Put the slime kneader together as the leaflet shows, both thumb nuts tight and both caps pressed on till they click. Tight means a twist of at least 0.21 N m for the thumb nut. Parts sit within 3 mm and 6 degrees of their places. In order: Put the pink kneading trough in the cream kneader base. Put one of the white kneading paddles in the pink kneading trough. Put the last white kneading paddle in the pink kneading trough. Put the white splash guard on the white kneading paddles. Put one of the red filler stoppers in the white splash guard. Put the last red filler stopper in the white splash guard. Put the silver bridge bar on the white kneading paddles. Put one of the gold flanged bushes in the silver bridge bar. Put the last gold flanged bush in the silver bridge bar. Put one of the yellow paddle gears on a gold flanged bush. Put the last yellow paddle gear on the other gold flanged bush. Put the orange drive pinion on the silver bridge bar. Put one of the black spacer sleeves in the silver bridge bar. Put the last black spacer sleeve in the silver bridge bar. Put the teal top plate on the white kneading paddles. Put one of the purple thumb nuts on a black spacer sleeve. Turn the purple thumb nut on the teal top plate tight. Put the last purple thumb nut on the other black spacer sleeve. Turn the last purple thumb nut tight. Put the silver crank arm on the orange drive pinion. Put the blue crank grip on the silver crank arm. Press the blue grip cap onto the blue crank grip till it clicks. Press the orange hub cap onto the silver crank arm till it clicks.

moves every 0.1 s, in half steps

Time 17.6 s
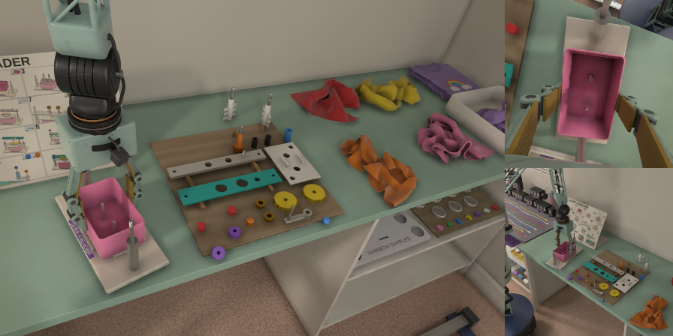C541 R446679404501600499420500439099e443478383

hold
hold
hold
R502496499
R500486500
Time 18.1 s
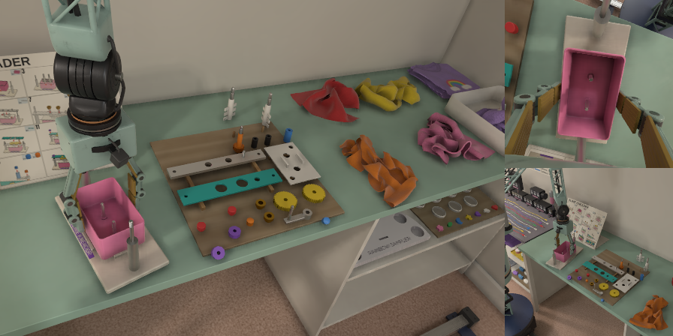C541 R446679404500600500420500439111e443478384

R500472500
R499456498
R503448501500500500460
R510450515500500500460
R523462532498502501460
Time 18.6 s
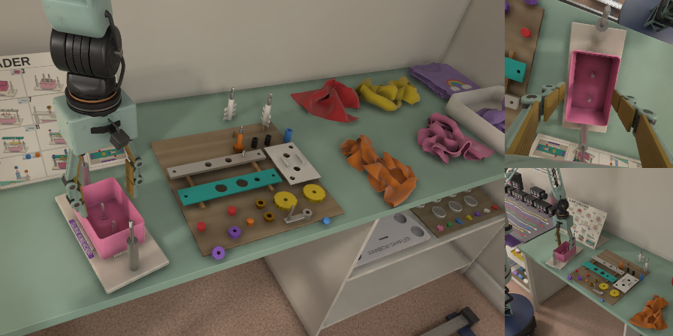C541 R447667405500600500420501440091e443470374

R546470559498504501460
R564472583498504501460
R576474599500506500466
R582478608499508498500
R587482610501508497500
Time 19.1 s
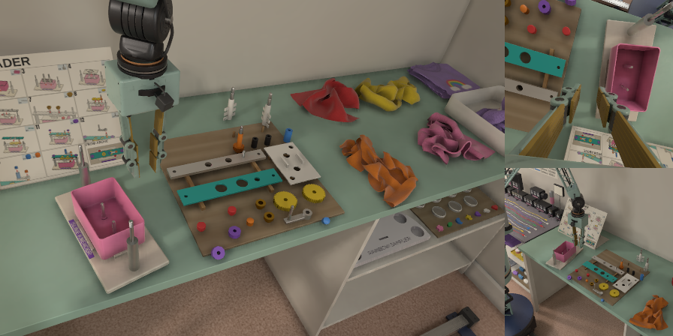C541 R464660428499600498417498444036e453471374

R588484612503508497500
R588484612503508497500
R586486613503508497500
R588488612503508497500
R586490613505508496500
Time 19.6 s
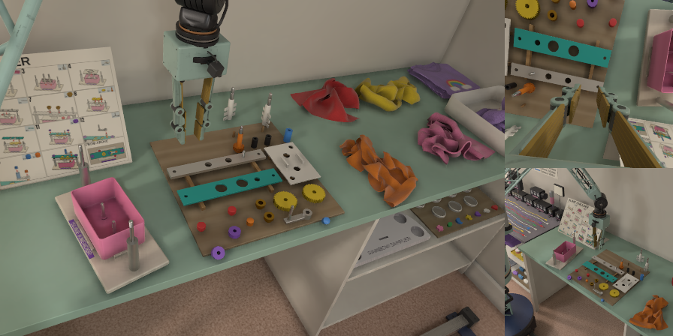C541 R486656456499600497414497450036e465481383

R586492613505508496500
R587494615505508496500
R588494612506508498500
R588494614506508498500
R587496615505508496500
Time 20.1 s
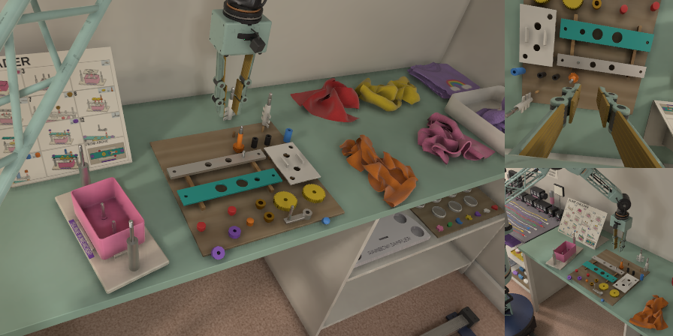C541 R508653485498600497410497456036e476499394

R586498613507508495500
R582500608507508495500
R580502602507508495500
R570506593505506496500
R561508582505504496500
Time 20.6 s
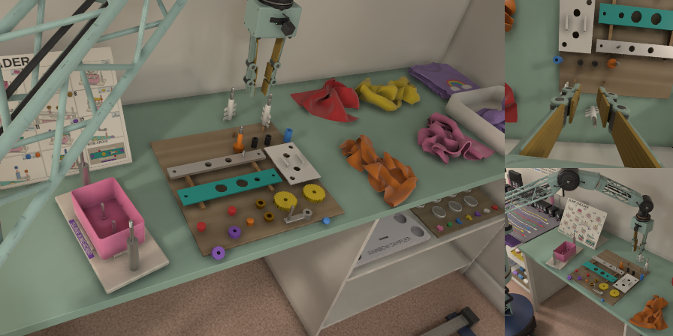C541 R528652510499600497408498461036e487527407

R554508574506504498500
R546514566
R540518555505502496500
R525520538505502496500
R512520519
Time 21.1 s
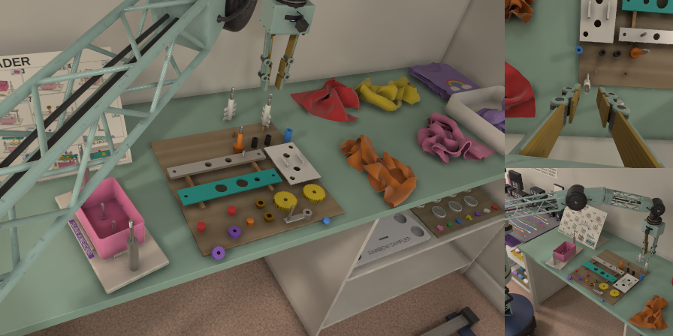C541 R538655523499600499407499463036e493556415

R505514507
hold
hold
hold
R501508502
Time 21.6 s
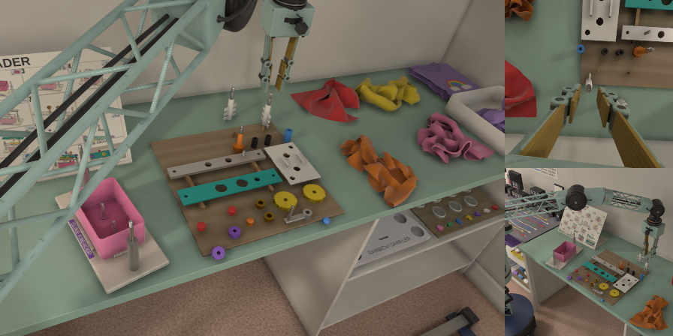C541 R538656523500600500407500464036e493556415

R501516502
R501532502
R500544500
R500554500
R500554500
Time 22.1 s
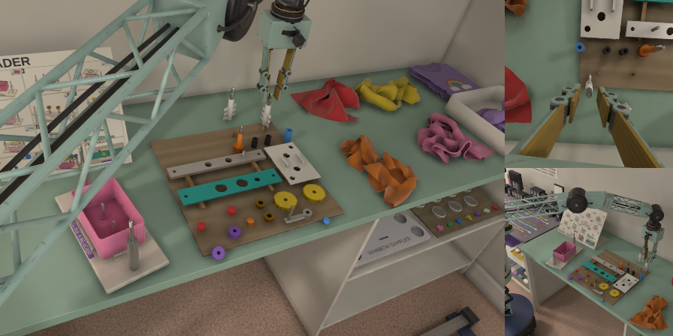C541 R538666523500600499407500464036e493560416

R500550500
R500544500
R501530502
R501518502
hold
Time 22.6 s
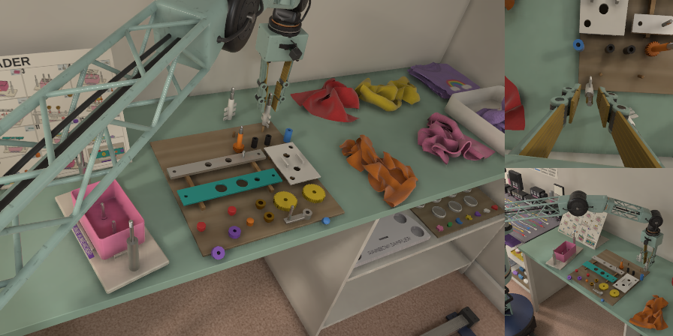C541 R538675523500600500407500464036e494565417

hold
R500500500
R500500500500498500464
hold
R500500500500500500500
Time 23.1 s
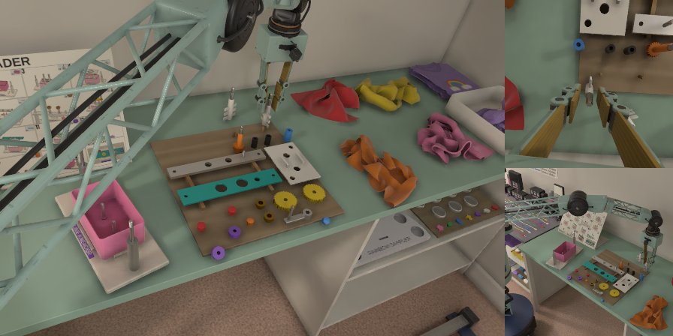C541 R538675523500600500407500463033e494565417

hold
hold
hold
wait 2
R500488500
R497472499
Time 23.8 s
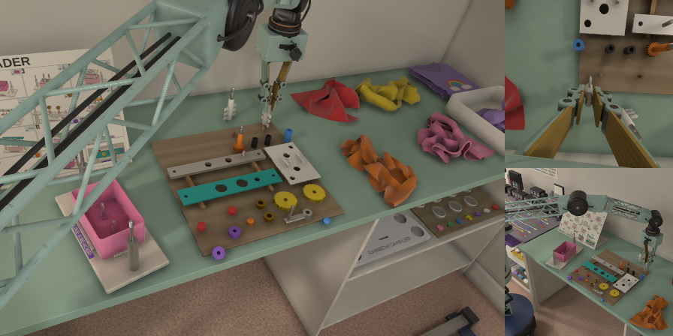C541 R538674523500600500407500463017e494565417

R492444490
R484426480500498500500
R472422466
R461434455498498501500
R455444449498496501500
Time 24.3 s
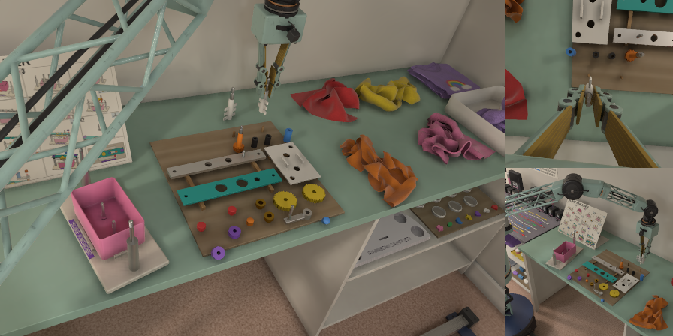C541 R532658516501600501408501462017e490540412

R449446440
R441450430496496501500
R433454421496494501500
R425460411494492502500
R418464403494492502500
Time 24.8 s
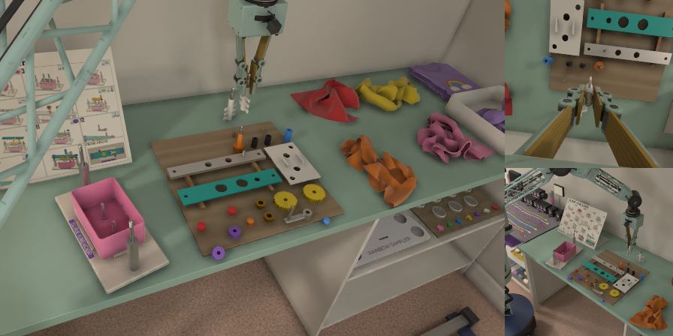C541 R515646496502600502410502457017e480508399

R415468400494492502500
R415474400494494502500
R414480398493494503500
R412486399493492505500
R414490398493492505500
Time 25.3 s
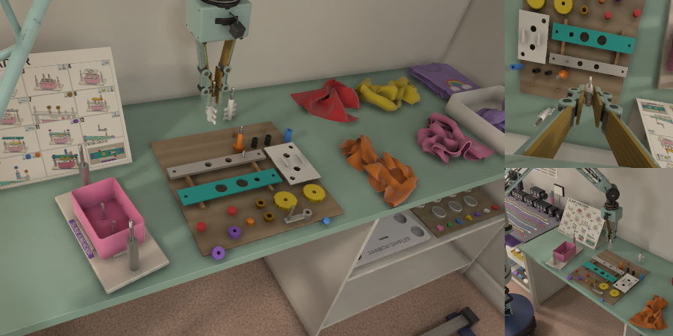C541 R493641471502600503413503451017e467482383

R414492398494492502500
R412496399494492502500
R412500399494492502500
R414504398494492502500
R414508398494494502500
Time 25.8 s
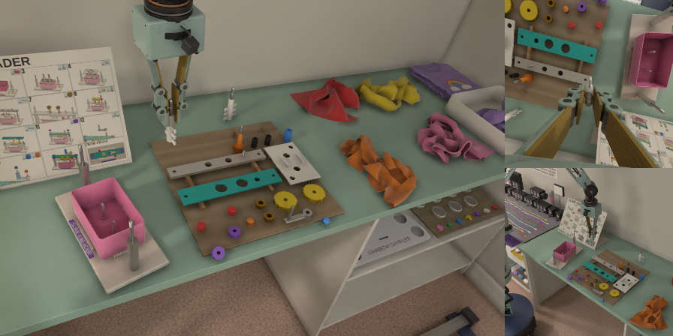C541 R471641444502600503416503445017e454467369

R415512400495494504500
R413520401495492504500
R415526400495492504500
R419532407494494502500
R427540415494496502500
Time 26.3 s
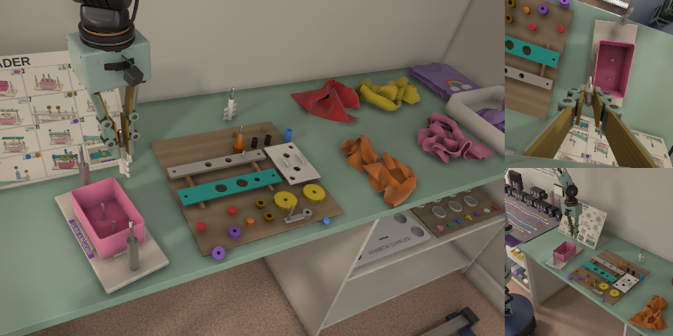C541 R449647419502600502419503441017e443459361

R439548431494496502500
R458552452
R475548473497498503500
R489536489
R497522497
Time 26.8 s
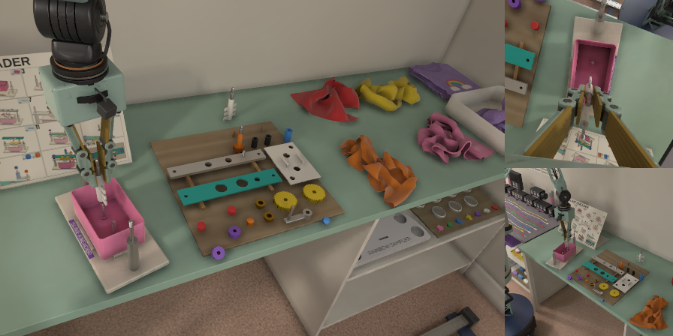C541 R441658410501600500421501439017e437463366

hold
hold
hold
hold
R500506500
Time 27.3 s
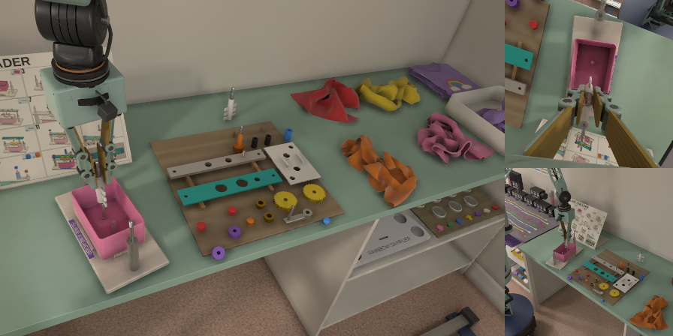C541 R441658410501600500421501439017e438464367

R500512500
R500516500500502500500
R500518500
R500524500
R500536500
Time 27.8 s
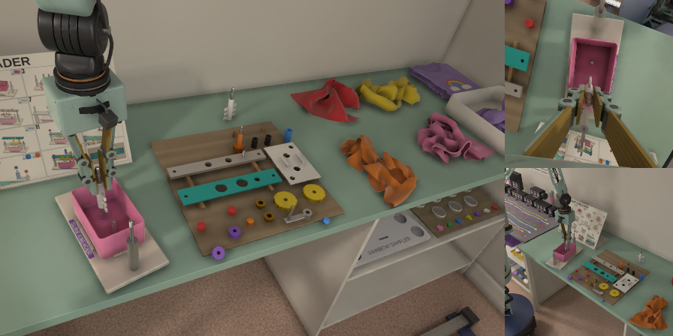C541 R441664410501600500420501440017e438467371

R500542500
R500540500
R500528500
R500516500
R499506498
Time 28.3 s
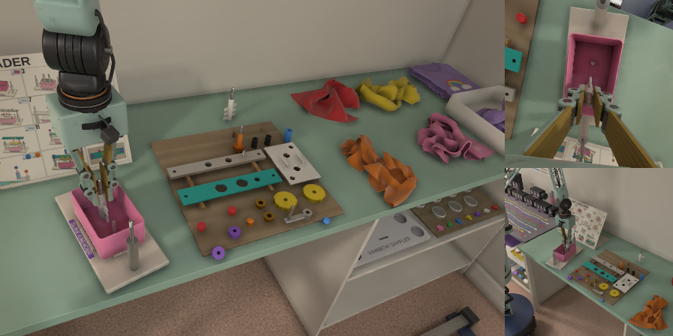C541 R441671410501600500420501440017e438473378

hold
hold
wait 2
R502500499500500500512
hold
hold
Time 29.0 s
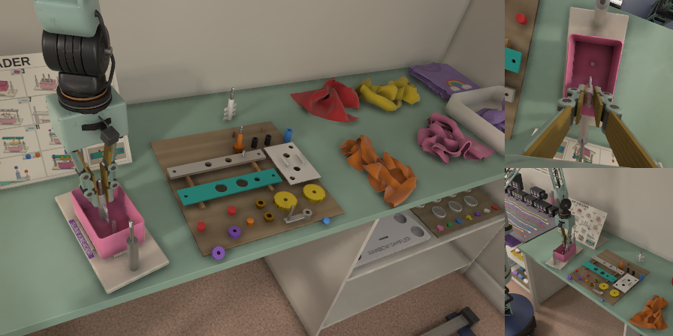C541 R441671410501600500420501440023e439473378

hold
R500498500
R500486500
R500470500
R500446500
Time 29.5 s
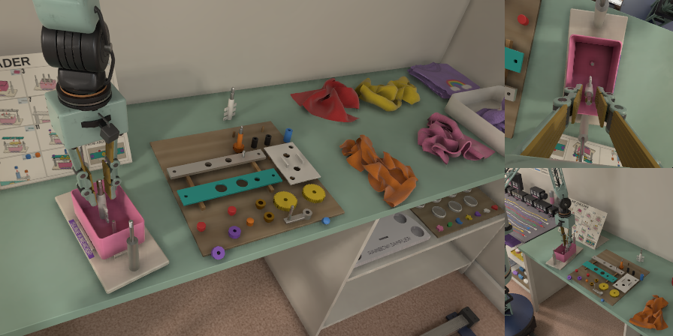C541 R441669410501600500420501440029e438471376

R500430500
R500430500
R502442506498498501507
R514456527498492501500
R527464549498486501500
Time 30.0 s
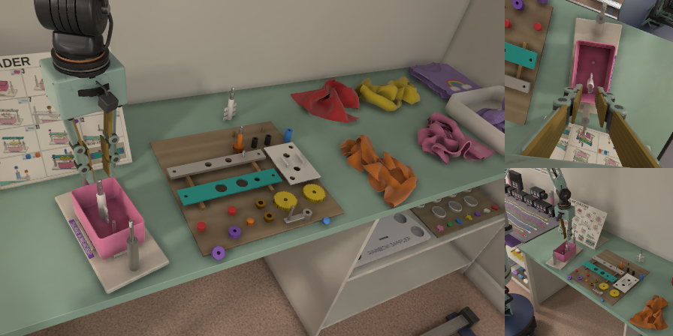C541 R442653411501600501421501438029e438460363

R545472579498474501500
R558478602497464499500
R568484615499458498500
R567488620500454500500
R570490621502450499500
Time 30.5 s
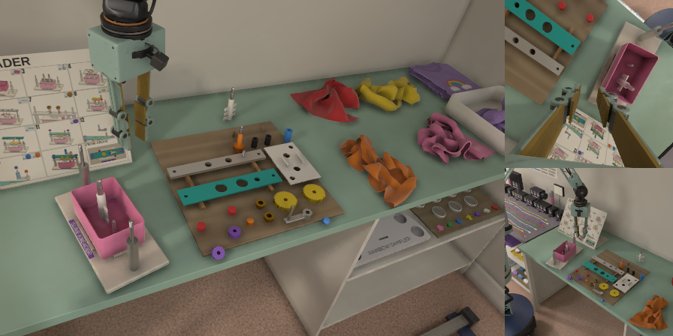C541 R456647436500600499444499417036e447466370

R570494621504450499500
R570498621506450498500
R570500621506450498500
R570504623504450499500
R568504622504450499500
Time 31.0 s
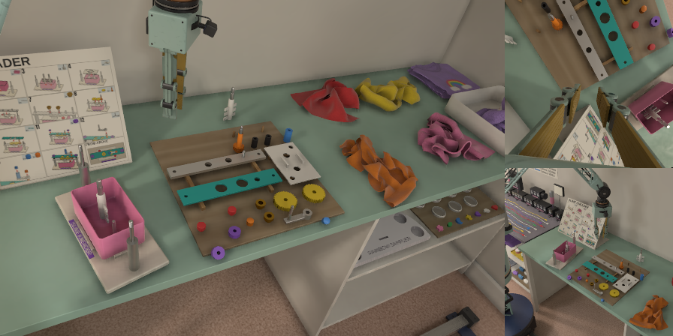C541 R474646467499600498486498401036e457481384

R569506624506450498500
R570508621506450498500
R570512621507450497500
R568516622506450498500
R566518618506452498500
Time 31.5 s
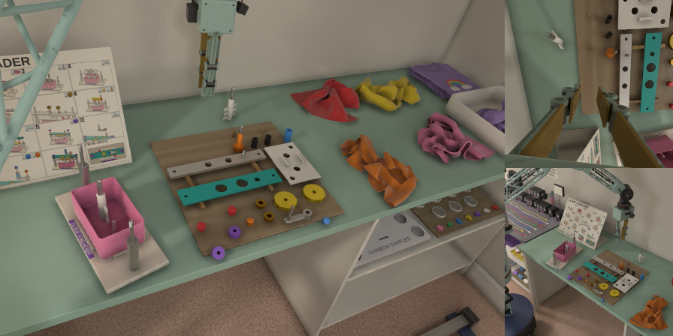C541 R492647497499600497531498405036e467504400

R566522616506454498500
R560526606507460497500
R555528599508466499500
R546534581507476497500
R538540567506484498500
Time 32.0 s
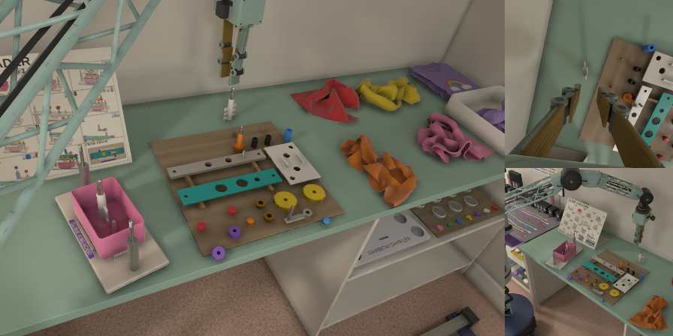C541 R507652522499600498560499420036e475536415

R521538543506492498500
R510532522
R501518508
hold
hold
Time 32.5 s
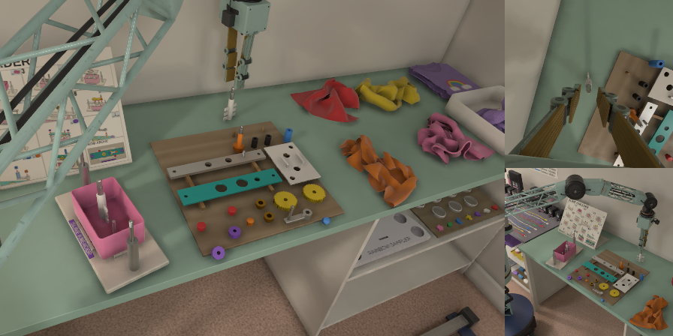C541 R509659528500600499563500422036e477547418

hold
R500508500
R499518498
R499532498
R500544500
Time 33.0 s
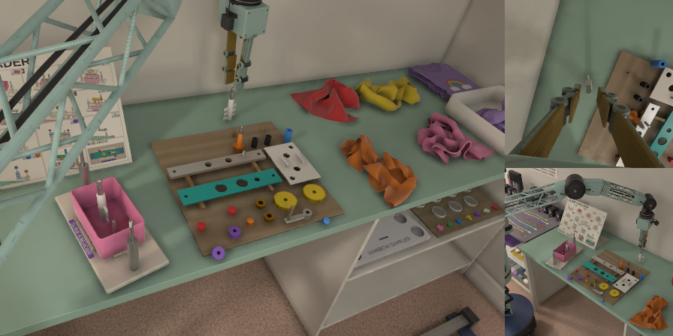C541 R509661528500600500563500422036e477547418

R500554500
R501556502
R500548500
R500544500
R500530500
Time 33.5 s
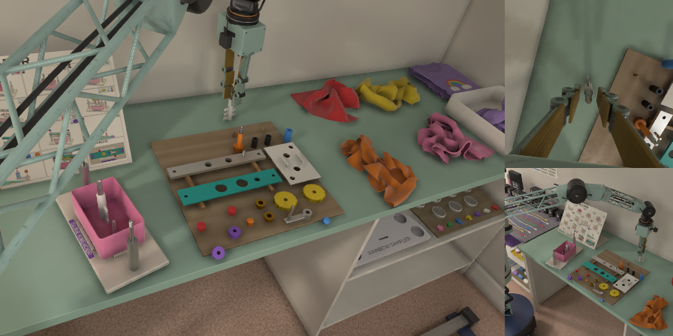C541 R509675528500600500563500422036e477554420

R501518502
hold
hold
hold
R499500498500500500464
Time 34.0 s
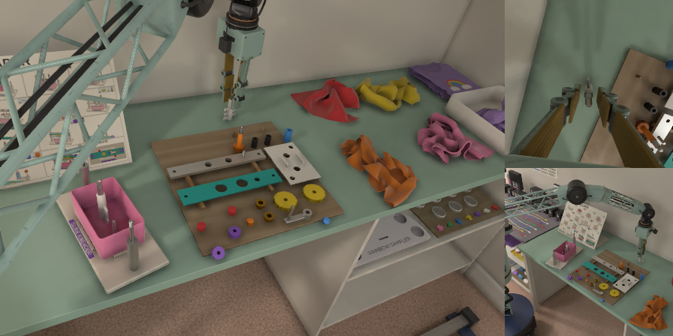C541 R509677528500600500563500422036e477555421

hold
hold
hold
hold
hold
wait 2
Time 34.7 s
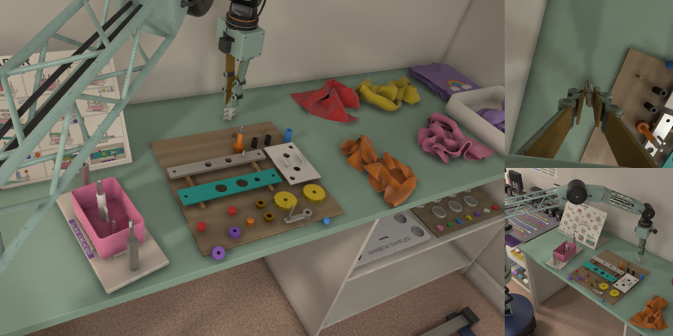C541 R509677528500600500563500422016e477555420

R500488500
R499472498
R493444488500496500500
R487426471500492500500
R476422449500486500500
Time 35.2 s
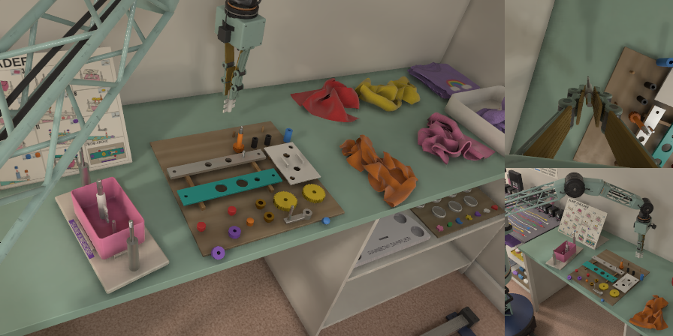C541 R508666524500600501566501425016e476544418

R469432430498482501500
R463444420496480501500
R458450407496474501500
R454456396494468500500
R449462384494464500500
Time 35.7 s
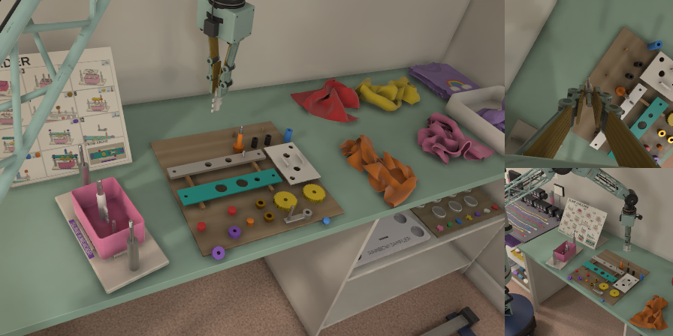C541 R497653501501600503581501442016e470509403

R448466381494462500500
R447472377494462502500
R445478378493462503500
R444484376493462503500
R444486376492462501500
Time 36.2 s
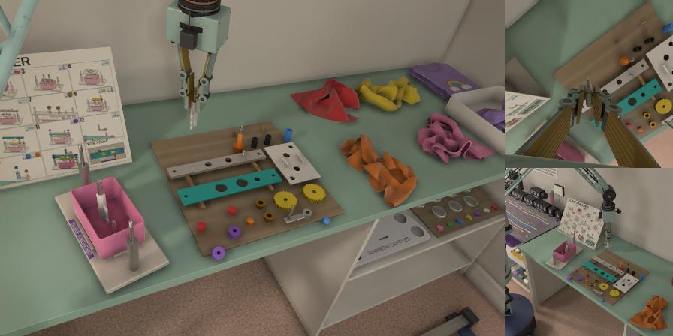C541 R483647470501600504596500472016e462483385

R443490374494462500500
R444494376494462500500
R444498376494462502500
R444500376493462503500
R444504376494462500500
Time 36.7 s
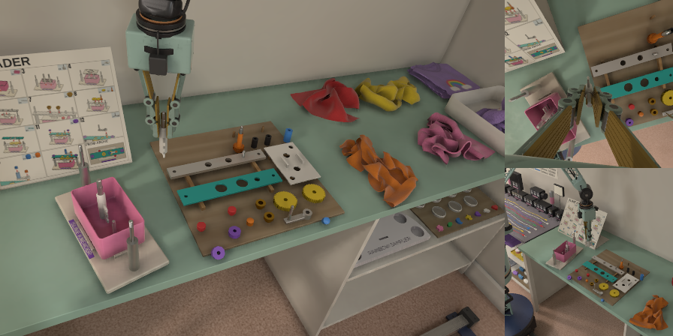C541 R468646438501600504600499506016e454466369

R444510376494462500500
R444514376494462500500
R445520380494464502500
R451526388494470502500
R458530401494476502500
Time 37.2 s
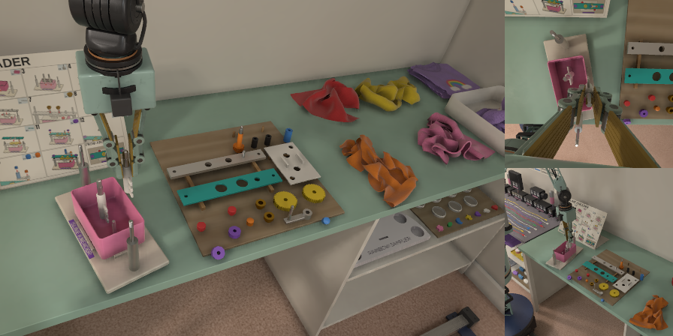C541 R455650407501600504593497536016e447458358

R466536423494484502500
R476538447494490502500
R487534473
R495524491
R499512498498500501500
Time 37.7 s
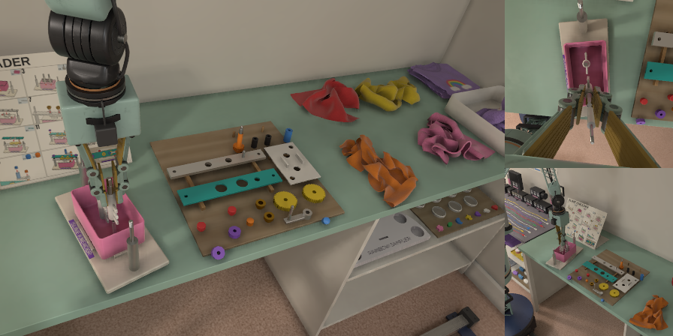C541 R450658398500600501591499542016e445460362

hold
hold
R500500500
R500506500500498500500
R500512500499496498500
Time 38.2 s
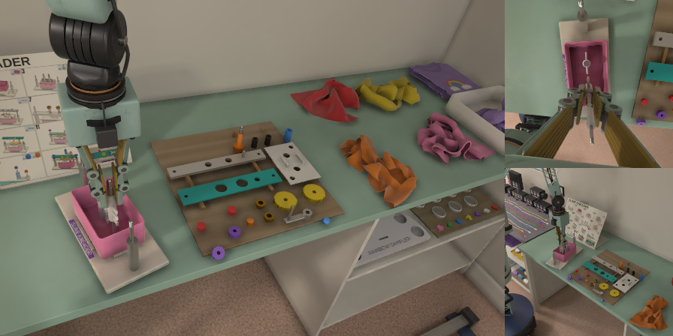C541 R450659398500600501591499542016e445461363

R498516501
R498516501
R501524502
R500534500
R500542500
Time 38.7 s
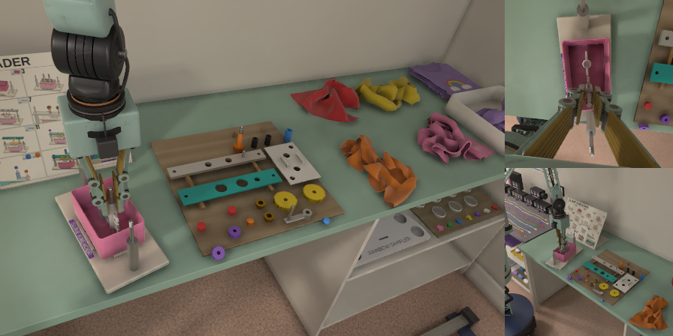C541 R450666398501600501590499543016e446465369

R500540500
R500532500
R500520500
hold
hold
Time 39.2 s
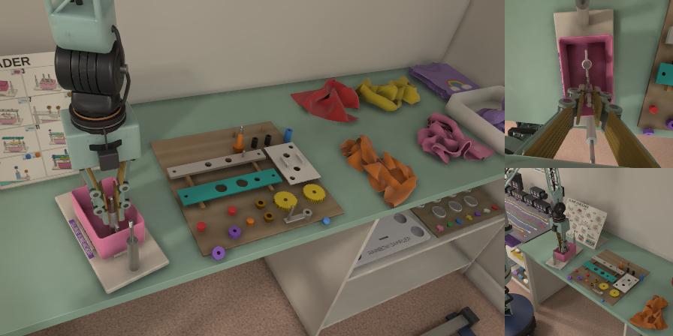C541 R450672398501600501590498543016e446471375

hold
hold
R498500501500500500512
hold
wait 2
R500498500
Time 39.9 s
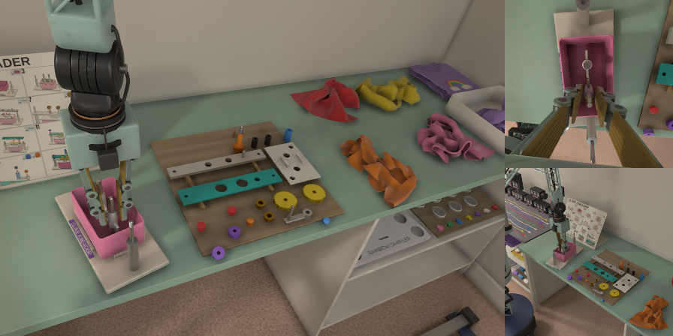C541 R450672398501600501590499543029e446471376

R500486500
R500470500
R500448500
R500432500
R500432500
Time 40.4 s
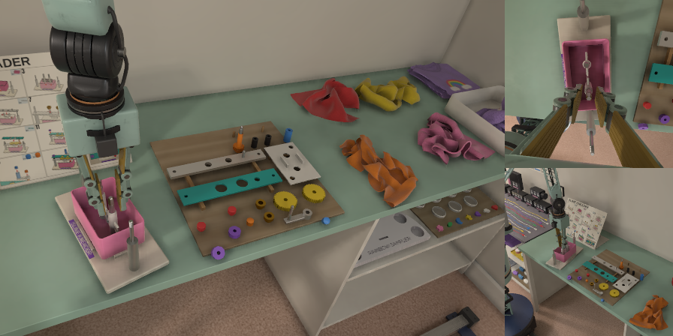C541 R450662398501600501590498543029e445463366

R505442502500500500540
R522458517498500501540
R544468532498500501540
R572476554498500501540
R592482568498500501540
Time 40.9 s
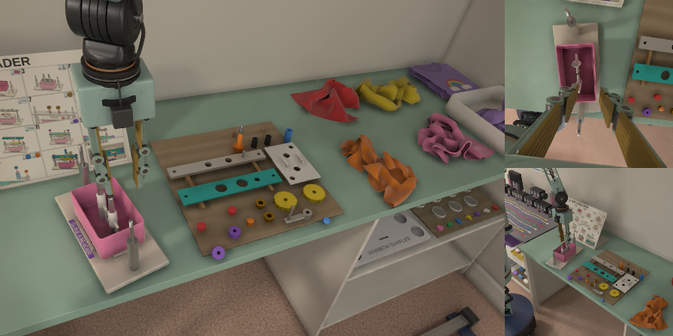C541 R458651404501600501590499543053e449457357

R606486577
R612494581
R613498583
R615500582
R613504583
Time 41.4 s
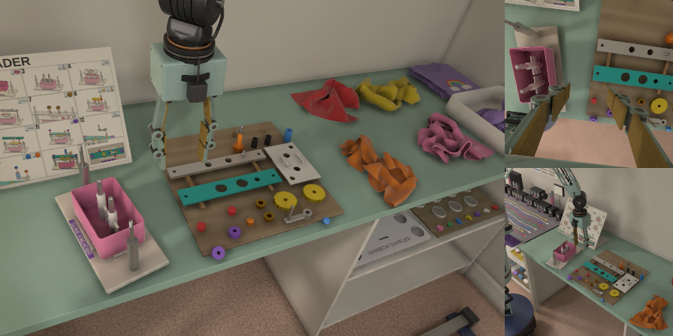C541 R486648424499600499590502544079e466465364

R612506581
R613512583
R613514583
R613518583
R610520582
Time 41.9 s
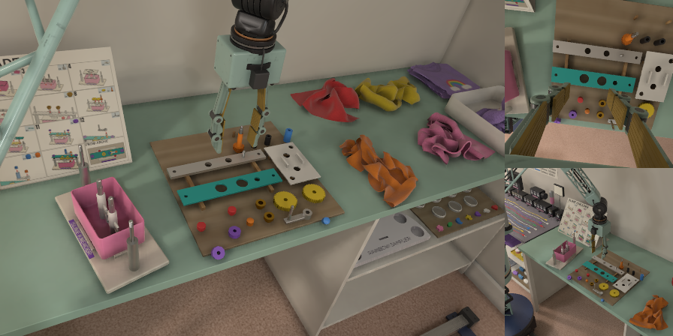C541 R514651445498600499590502544079e482479374

R612526581503500497500
R610532582
R610540580
R605546578
R598556572
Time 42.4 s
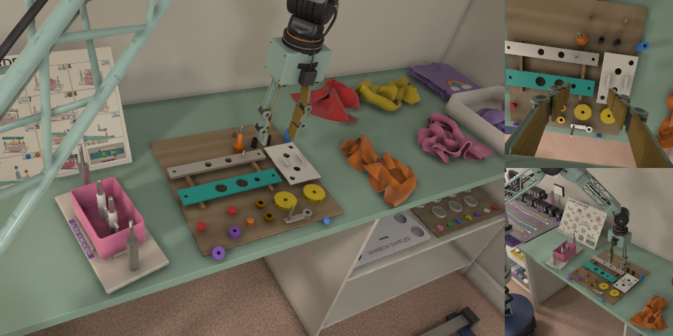C541 R542658465498600498590503544079e498501386

R583566560
R559568544
R536564527
R516548513
R505534507
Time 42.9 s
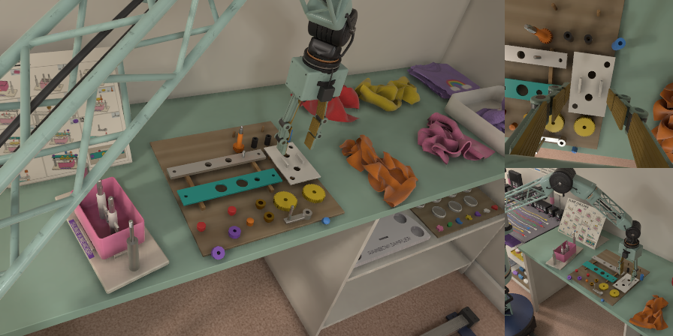C541 R556673475498600498590502544079e508520394

hold
R498506501
hold
hold
R500510500
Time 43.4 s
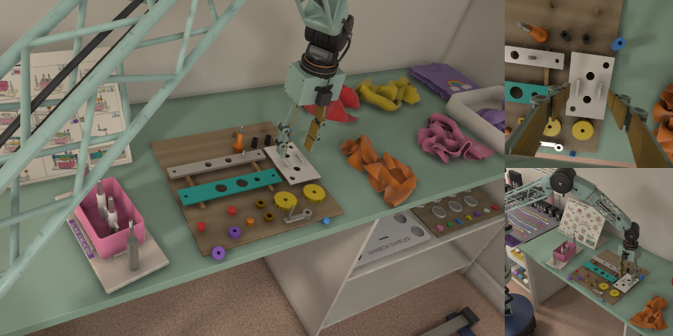C541 R556675475500600500590500544079e507520394

R500518500
R500532500
R499540498
R500536500
R500524500
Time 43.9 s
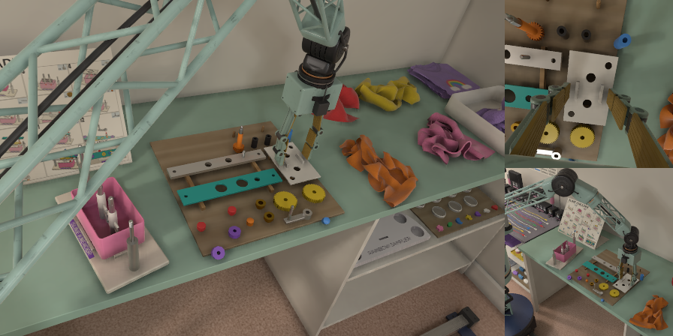C541 R556683475500600500590500544079e508525396

R500508500
hold
hold
R500500500500498500460
R500500500500498500460
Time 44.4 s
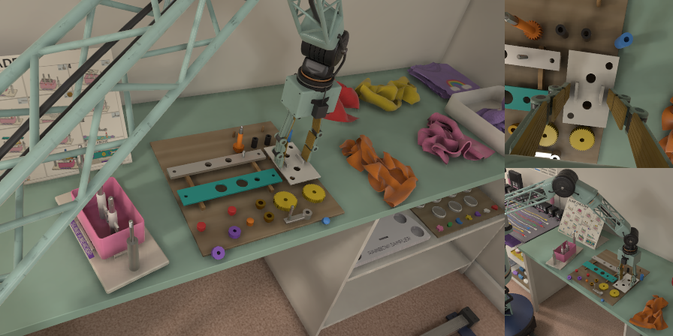C541 R556684475500600500590500544079e509526396

R500500500500500500460
hold
hold
hold
hold
R500500500500500500460
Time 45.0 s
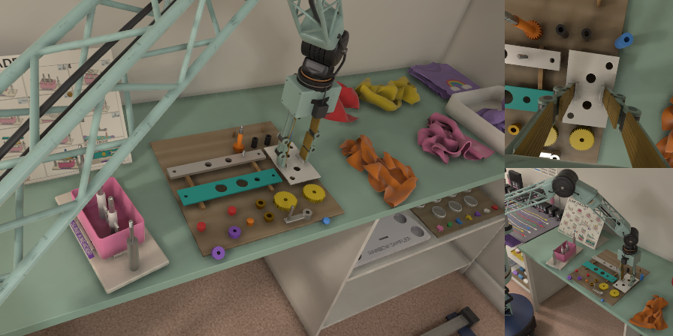C541 R556684475500600500590500544057e509526396

R500500500500500500460
R500500500500500500490
R500500500500500500490
R500500500500500500490
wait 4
R500488500
R497470499
R488442492
